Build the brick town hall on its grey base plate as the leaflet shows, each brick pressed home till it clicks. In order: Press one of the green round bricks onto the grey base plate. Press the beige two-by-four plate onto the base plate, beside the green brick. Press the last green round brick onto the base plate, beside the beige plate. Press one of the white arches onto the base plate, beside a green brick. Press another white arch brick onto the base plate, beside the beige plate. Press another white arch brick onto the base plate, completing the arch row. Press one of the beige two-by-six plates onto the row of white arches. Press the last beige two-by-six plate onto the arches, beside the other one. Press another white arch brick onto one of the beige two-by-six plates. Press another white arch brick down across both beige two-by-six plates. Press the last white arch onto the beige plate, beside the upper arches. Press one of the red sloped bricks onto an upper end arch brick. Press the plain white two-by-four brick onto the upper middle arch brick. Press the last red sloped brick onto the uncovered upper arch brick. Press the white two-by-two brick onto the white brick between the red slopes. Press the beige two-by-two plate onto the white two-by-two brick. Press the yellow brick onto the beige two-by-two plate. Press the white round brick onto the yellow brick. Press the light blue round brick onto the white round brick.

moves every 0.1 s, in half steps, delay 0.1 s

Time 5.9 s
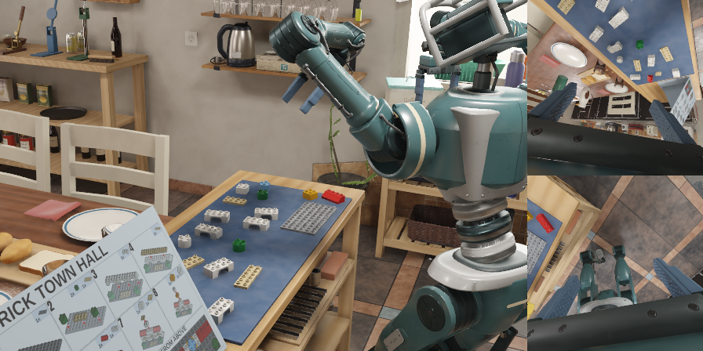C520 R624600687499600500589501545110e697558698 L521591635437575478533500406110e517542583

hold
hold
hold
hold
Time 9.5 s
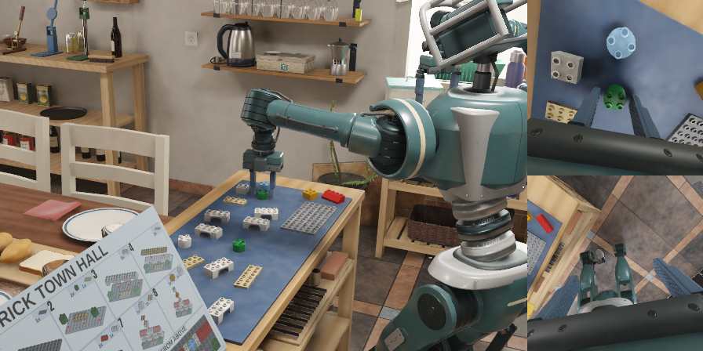C520 R625600687499600500589501545110e697558698 L504670684500600500597500477040e501589613

hold
L500496500
L500478500
L505460497
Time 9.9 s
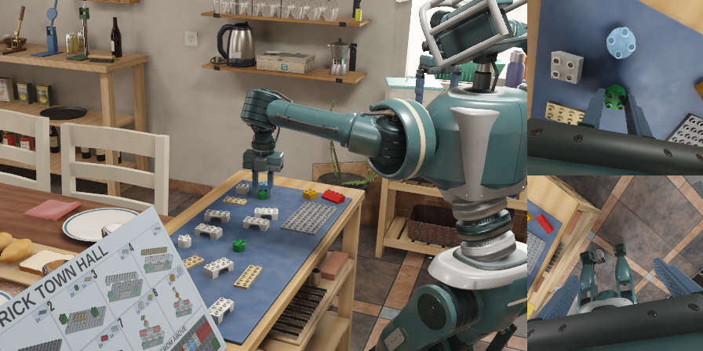C520 R625600687499600500589501545110e697558698 L504670684500600500597500477030e501589613

L529460486500506500500e498470485
L558472474500514500500
L585486461500522500500
L599496455500526500500
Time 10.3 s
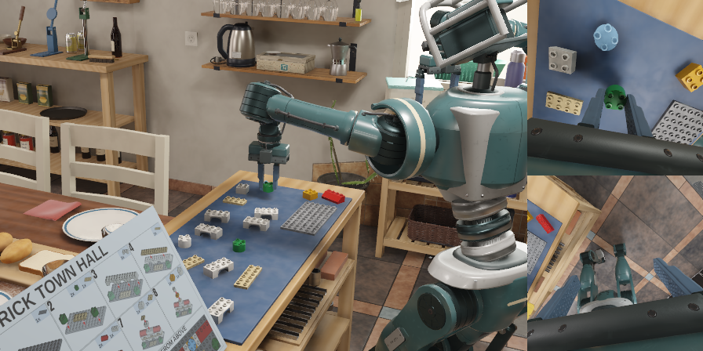C520 R625599687499600500589501545110e697558698 L510663681500600500596500472030e500584610

L602504453498526499500
L597508456499524498500
L576514464499518498500
L549516475501512498500
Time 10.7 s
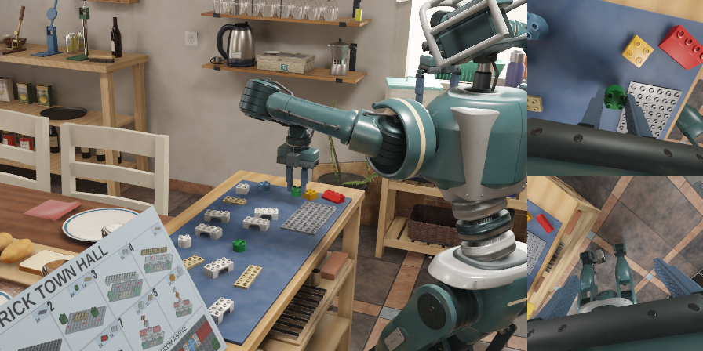C520 R625600687499600500589501545110e697558698 L530663672499600500589501455030e500582608

L524512489
L509506497500502500500
hold
hold
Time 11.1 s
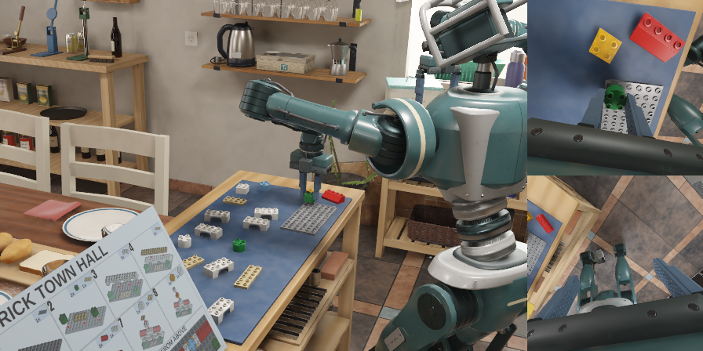C520 R625600687499600500589501545110e697558698 L537666669500600501587500450030e500583609

L497504503
L496510505
L497512503
L500510500e503498505
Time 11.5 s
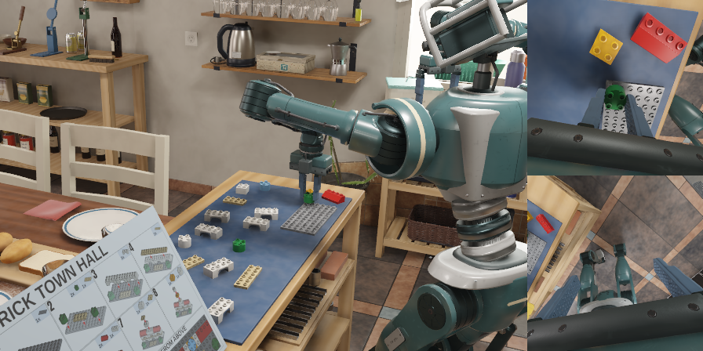C520 R625600687499600500589501545110e697558698 L536667669500600500587500450030e500583610

L501504502
hold
L498500501
L494502498
